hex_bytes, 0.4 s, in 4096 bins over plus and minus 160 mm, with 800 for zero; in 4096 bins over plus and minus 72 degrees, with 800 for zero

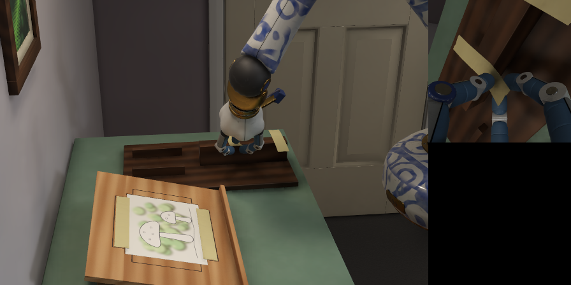R 44 599 1240, -6 82 57, 8 58 -81, 13, tips 0 -15 147, 12 7 147, -13 8 147. Camera 1472, 0 43 90, 100 1 0

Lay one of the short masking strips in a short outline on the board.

8038087F3800800800FFF80084F8017B77DB8058437D6805
